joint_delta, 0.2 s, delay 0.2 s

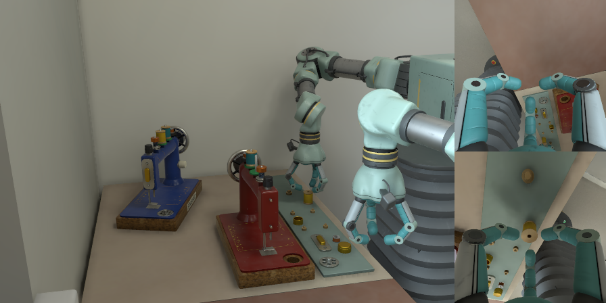R joints 101 59 -125 137 -129 81 62, 328 -269 51, 0 0 -100, -100 9 0, 39, tips 0 -27 133, 24 14 133, -24 14 132. L joints 91 67 -84 132 -124 116 44, 359 301 168, 0 0 -100, 95 30 0, 33, tips 0 24 133, 21 -12 132, -21 -12 132. Torso joints 349. Base. Camera 711 1112 600, -10 -95 -29, -99 11 -3

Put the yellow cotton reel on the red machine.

R474494497488479486509499t500500500i500500500m500500500 L500500500499500500500501t500500500i500500500m500500500 B500500500
